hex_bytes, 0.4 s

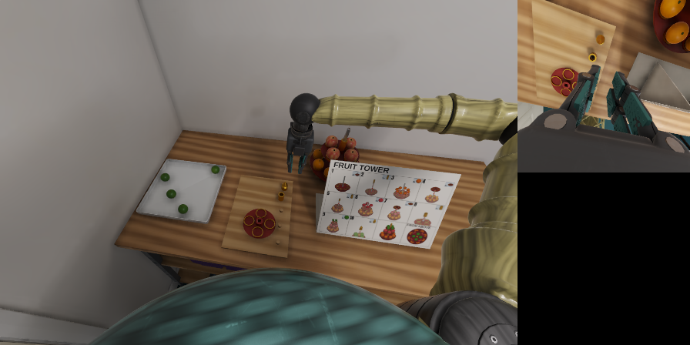R 133 584 530, 1 100 0, 99 -1 -16, 23. Base. Head -13 50. Camera 817, 0 76 65, 100 0 0

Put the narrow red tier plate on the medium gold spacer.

4D6557B847F1804801A92800800800800800
